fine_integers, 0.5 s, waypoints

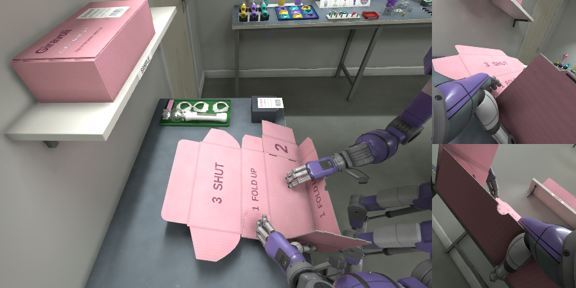R 374 158 807, 49 24 -84, 58 63 52, 78, tips 15 1 126, 21 94 126, 4 93 125, -12 93 122. L 364 387 886, -2 -76 -65, -100 7 -5, 96, tips 14 31 113, 21 -118 117, 4 -119 117, -12 -118 114. Base. Camera 374 705 1552, 37 -58 -73, -88 -48 -6
37401,15787,80658,10469,24850,6009,7789,1541,84,12589,2051,9411,12623,431,9336,12529,-1248,9336,12177,36443,38726,88612,16295,-17942,8062,9600,1416,3051,11255,2145,-11811,11665,387,-11917,11727,-1156,-11831,11435,0,0,0

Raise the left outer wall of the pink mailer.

38037,15661,79446,10494,24766,5784,8939,1524,-577,12357,2052,9770,12573,430,9868,12526,-1248,9935,12177,36230,40177,89416,16973,-17277,9170,9600,1492,2521,11590,2147,-11648,11804,386,-11649,11979,-1260,-11743,11557,1,1,-2
